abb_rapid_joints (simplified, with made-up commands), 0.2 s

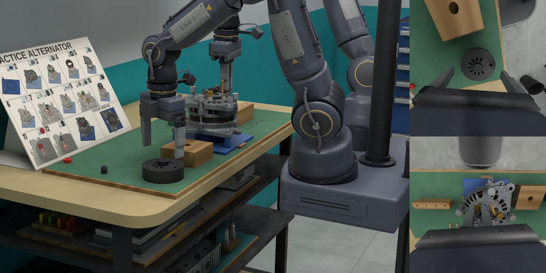R joints -15 29 28 98 -29 73 -131, 392 -18 167, 0 0 -100, -10 99 0, 14. L joints 14 13 3 111 -25 54 -107, 389 317 86, 0 0 -100, -94 35 0, 110. Torso joints 499. Base. Camera -387 1596 547, 44 -85 -28, -89 -46 1
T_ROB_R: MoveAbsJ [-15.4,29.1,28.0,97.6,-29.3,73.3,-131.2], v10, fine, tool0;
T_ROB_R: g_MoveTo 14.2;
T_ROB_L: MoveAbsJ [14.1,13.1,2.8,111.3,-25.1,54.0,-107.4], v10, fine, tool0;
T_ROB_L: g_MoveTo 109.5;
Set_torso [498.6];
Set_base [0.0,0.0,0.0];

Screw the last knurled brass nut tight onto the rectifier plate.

T_ROB_R: MoveAbsJ [-17.7,28.5,24.5,97.5,-27.7,72.7,-115.7], v80, fine, tool0;
T_ROB_R: g_MoveTo 0.0;
Set_base [0.0,0.1,0.0];
